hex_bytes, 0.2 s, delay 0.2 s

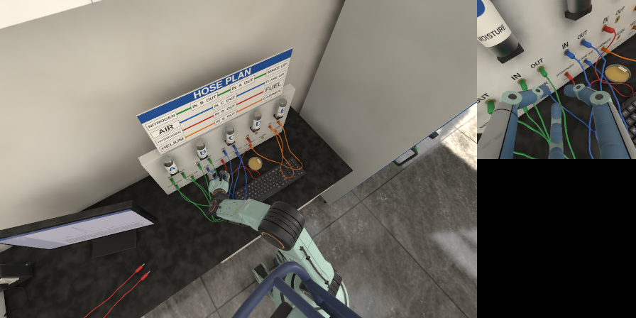R -94 1012 440, -12 52 84, 74 61 -28, 28, tips 0 -22 147, 19 11 147, -19 11 147. Base. Camera 1216, 1 89 46, 100 -1 0

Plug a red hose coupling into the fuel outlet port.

8058067F3800800800CC2800800800800800800800800800800800800
